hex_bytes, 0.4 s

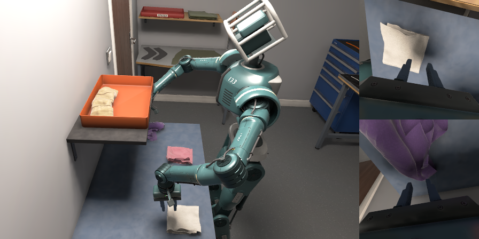R -214 947 1348, -35 94 -1, 4 1 -100, 35. L 9 944 717, 12 99 -1, -99 12 -1, 39. Base. Camera 1028, 3 56 83, 100 -6 0

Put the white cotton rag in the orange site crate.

88B8036027B78C5A7BA77800800800800800800A50800800800
